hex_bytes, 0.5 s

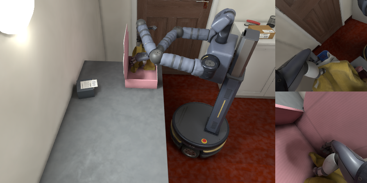R 9 1016 1317, -27 92 28, -96 -25 -12, 67, tips 15 7 125, 21 89 126, 4 88 125, -12 88 122, -28 90 109. L 54 942 1484, -2 97 -22, -13 -22 -97, 2, tips 15 -33 125, 21 -50 125, 3 -50 127, -13 -47 122, -28 -49 109. Base. Camera 1879, 1 70 71, 100 -1 0

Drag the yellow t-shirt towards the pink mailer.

7A47F29018DF8067BC7628008367FF7FF7AB80080179280080179F8008017B27FE800800800800800800FFF800800800800800800800800800800800800800800800800800800
